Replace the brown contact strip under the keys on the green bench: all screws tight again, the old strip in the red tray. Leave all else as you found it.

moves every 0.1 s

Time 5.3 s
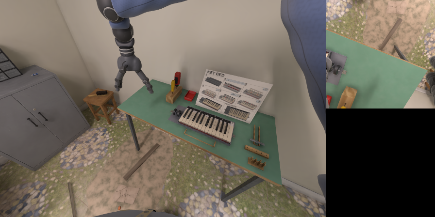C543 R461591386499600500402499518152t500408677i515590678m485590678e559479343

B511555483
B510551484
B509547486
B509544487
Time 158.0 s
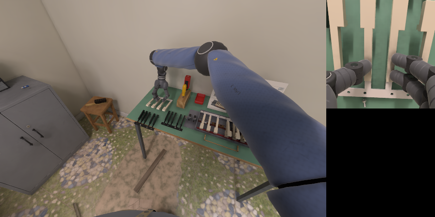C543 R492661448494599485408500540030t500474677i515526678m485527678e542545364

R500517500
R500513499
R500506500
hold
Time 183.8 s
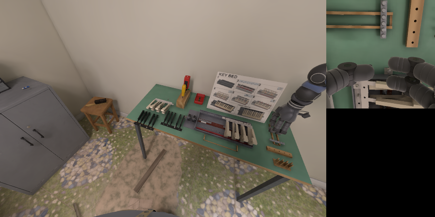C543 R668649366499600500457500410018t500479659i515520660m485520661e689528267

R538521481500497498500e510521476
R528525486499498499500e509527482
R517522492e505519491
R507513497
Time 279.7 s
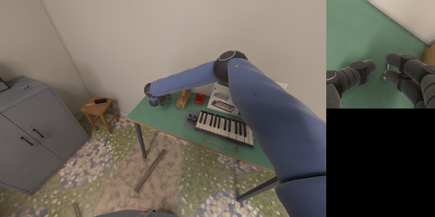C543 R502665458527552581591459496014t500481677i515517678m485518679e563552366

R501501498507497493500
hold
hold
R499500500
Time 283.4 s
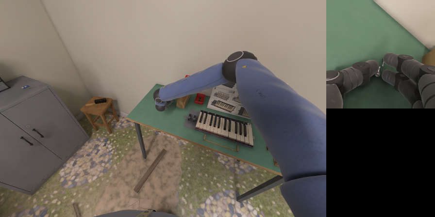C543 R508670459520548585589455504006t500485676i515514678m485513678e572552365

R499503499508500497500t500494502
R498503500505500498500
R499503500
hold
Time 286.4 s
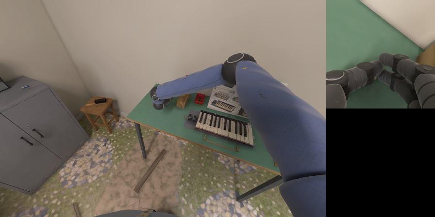C543 R506665459524550583592460497000t500492676i515506677m485506678e572555365

R495494503489514510500t500501500i500499500m500498500
R496495503489514511500
R496495502489513511500
R496496502489513510500m500499500
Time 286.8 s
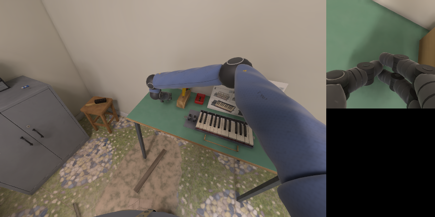C543 R505663459530568567595474484000t500492676i515507678m485506678e570559365

R496497503488514510500e489492502
R495497503488514511500m500499499e485480502
R496495503489513511500
R497497502489513511500e488479501
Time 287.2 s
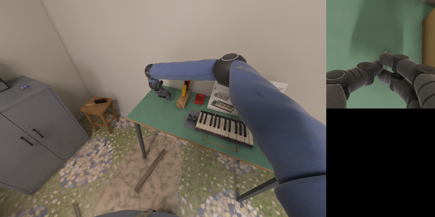C543 R504662459529583548594485468000t500492676i515507678m485506678e564555366

R498498503488514511500i500498500e483474500
R497496503488514511500e488488500
R497497503488513512500e496501500
R497498503488513512500e493502500
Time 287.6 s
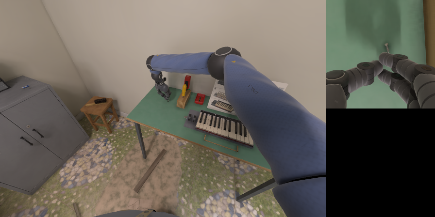C543 R503661460522594526587494450000t500492676i515506678m485506678e556549366

R498499502488513511500e488498500
R498498503489513511500e485497500
R497498503489513510500e483500499
R498499502490512509500e482504500
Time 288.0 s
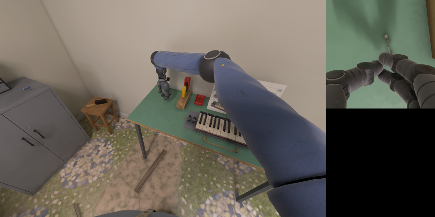C543 R501663460508599506575497434000t500492676i515506678m485506678e546551365

R498500501492510508500e487506500
R500496503494508506500e489502499
R499500501496504504500e495503499
hold
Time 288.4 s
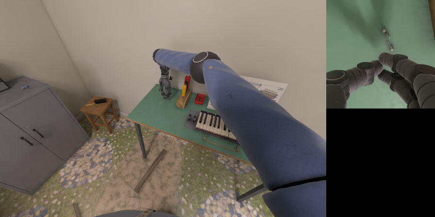C543 R501661460499600495568497426000t500492676i515506678m485506678e539553364

hold
hold
hold
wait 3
Rt500496502i500505502m500505502
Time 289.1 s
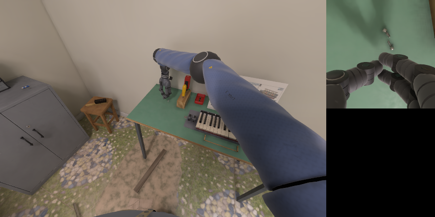C543 R501661460498600495568498426000t500492676i515506678m485506678e539553364

Rt500473508i500521506m500522506
Rt500445508i500549508m500551508
Rt500433501i500564502m500560503
Rt500449495i500559495m500559495
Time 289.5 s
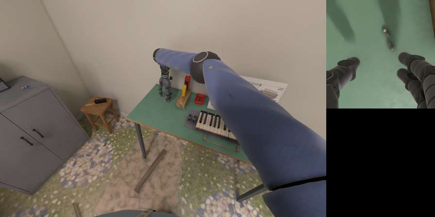C543 R501661460498600495568498426087t500441685i515550687m485551687e539553364

Rt500468492i500536493
Rt500486495i500521493m500522493
Rt500492496i500509496
Rt500496498i500504498m500503498
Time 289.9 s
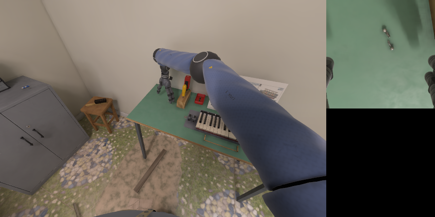C543 R501661460498600495568498426152t500411678i515589679m485589679e539553364

Rt500507499i500492499m500492499
Rt500512500i500488500m500488500
Rt500512500i500489500m500489500
Rt500509500i500489500m500489500
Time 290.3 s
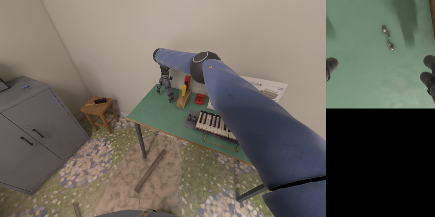C543 R501661460498600495568498426135t500421677i515578678m485578678e539553364

Rt500506500i500489500m500489500
Rt500505500i500489500m500489500
Rt500506500i500489500m500489500
Rt500507500i500489500m500489500
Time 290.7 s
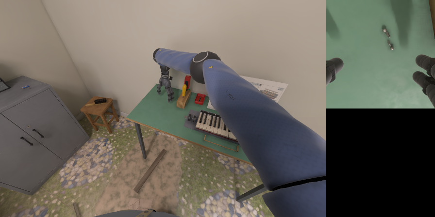C543 R501661460498600495568498426114t500428677i515565678m485565678e539553364

Rt500508500i500489500m500489500
Rt500508499i500489500m500489500
Rt500508499i500488499m500488499
Rt500509499i500488494m500488494
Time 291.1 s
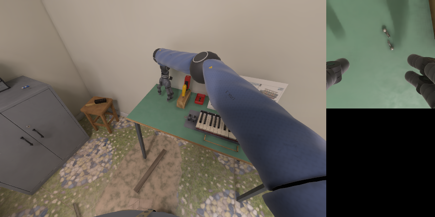C543 R501661460498600495568498426090t500438677i515551678m485551678e539553364

Rt500509500i500488488m500488488
Rt500510501i500487484m500487484
Rt500511496i500489488m500489488
Rt500512490i500490493m500490493
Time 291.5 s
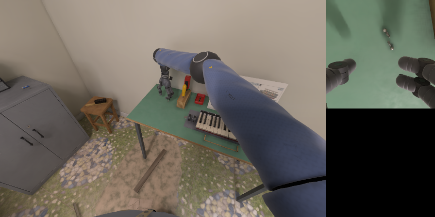C543 R501661460498600495568498426060t500451676i515533662m485533662e539553364

Rt500512486i500491498m500491498
Rt500512486i500487499m500487499
Rt500510491i500488500m500488500
Rt500507496i500489500m500489500
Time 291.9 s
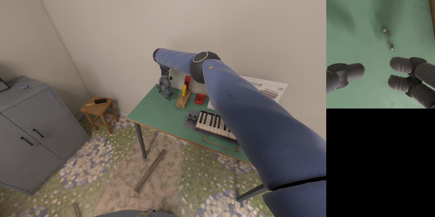C543 R501661460498600495568498426031t500467659i515520660m485520660e539553364

Rt500505499i500495500m500495500
Rt500505500i500496500m500496500
Rt500508500
Rt500513500
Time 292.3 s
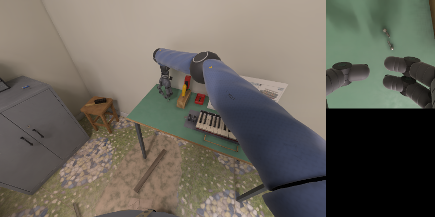C543 R501661460498600495568498426018t500474659i515514660m485514660e539553364

Rt500506498i500496498m500496498
Rt500503500i500500501m500499500
Rt500501500i500499500m500499500
Rt500507497i500496498m500496498
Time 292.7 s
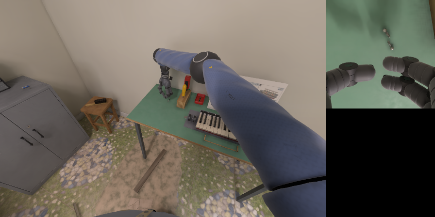C543 R501661460498600495568498426009t500481658i515512660m485512660e539553364

Rt500504500i500501500m500501500
Rt500503499i500499499m500499499
R499501500t500499502i500503501m500503501
R500502500m500502501
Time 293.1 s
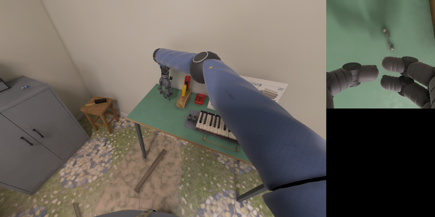C543 R501661460498600495568498426003t500486657i515511659m485511659e539553364

R501503499i500502501
R501503499t500500501
R500503499
R500503499
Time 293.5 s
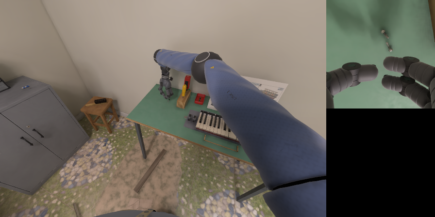C543 R502662460498600495568498426006t500485659i515513660m485513660e541553365

R501503499
R501502499
R502502499
R502503500
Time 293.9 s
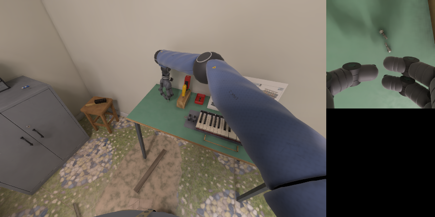C543 R503663460498600495568498426006t500485659i515513660m485513660e543553365

R501503500
R500503499
R501503499
R501503499
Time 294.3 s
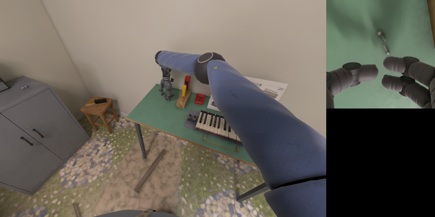C543 R504665459499600495568498426006t500485659i515513660m485513660e544554365

R501503499
R501503499
R501503499
R501503499
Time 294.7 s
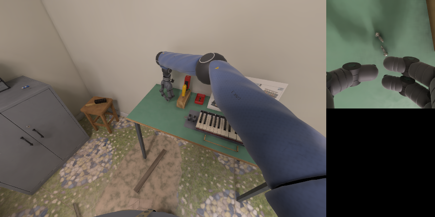C543 R504666459499600495568497426006t500485659i515513660m485513660e545554365

R501503499
R501502499
R501502500
R501503500
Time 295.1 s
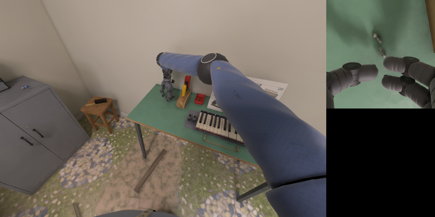C543 R505667459499600495568498426006t500485659i515513660m485513660e547554365

R501503499
R501502499
R501502499
R500503499
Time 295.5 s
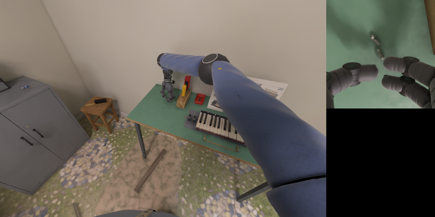C543 R506668458499600495568497426006t500485659i515513660m485513660e548555365

R500503499
R501503499
hold
hold
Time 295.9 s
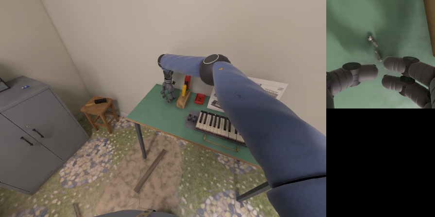C543 R507670458498600495568498426006t500485659i515513660m485513660e549555365

hold
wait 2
R499499499
hold
hold
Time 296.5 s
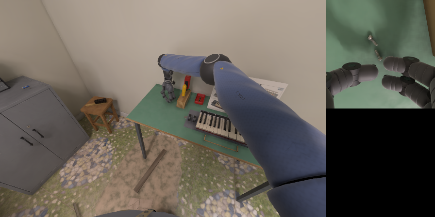C543 R507669458499600495568498426006t500485659i515513660m485513660e550555365

hold
R499504501
R499509501
R499510500
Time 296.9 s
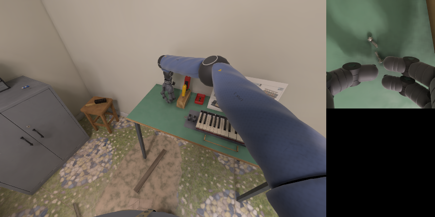C543 R507672458498600495568497426006t500485659i515513660m485513660e549557365

R499509500
R500507500
R499506500
R499504500
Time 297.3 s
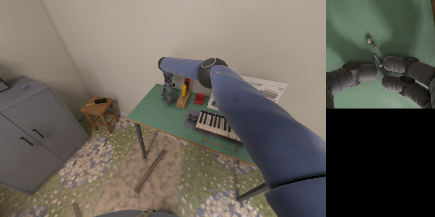C543 R507675458498600495568497426006t500485659i515513660m485513660e548559365

R499504500
hold
R499501500
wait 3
R499501500
hold
hold
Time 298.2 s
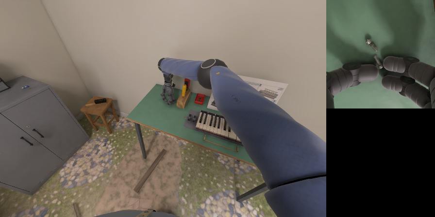C543 R507676458498600495568498426005t500485659i515513660m485513660e548560365

Rt500504500i500496500m500497500
Rt500505500i500495500m500496500
Rm500496500
Rt500499500i500500501m500499500
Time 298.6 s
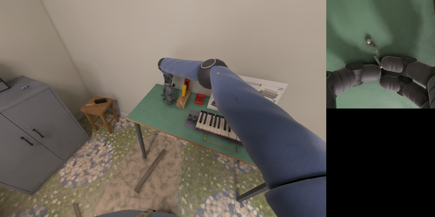C543 R507676458499600495568498426000t500489659i515510660m485509660e548560365

Rt500500499i500499499
hold
Rt500502499
hold
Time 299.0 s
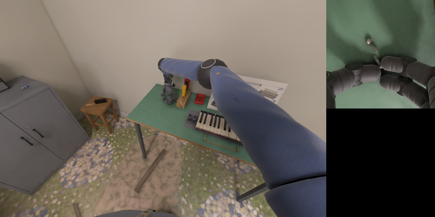C543 R507676458499600495568498426000t500488658i515510660m485510660e548560365

Rm500499500
hold
hold
R499498500
